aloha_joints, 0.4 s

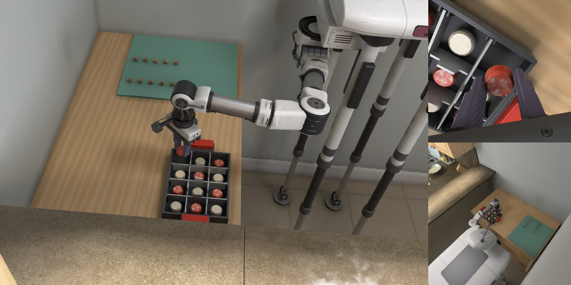R joints -88 96 85 94 83 94 -52, 651 346 77, 0 0 -100, 70 -71 0, 32. Torso joints 597. Base. Camera 602 1287 1140, -4 -68 -74, -100 -3 8
[-1.528, 1.681, 1.489, 1.645, 1.456, 1.643, -0.900, 0.29, 0.597, 0.000, 0.000, 0.000]

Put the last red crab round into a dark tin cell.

[-1.534, 1.651, 1.522, 1.660, 1.487, 1.611, -0.906, 0.27, 0.597, 0.000, 0.000, 0.000]
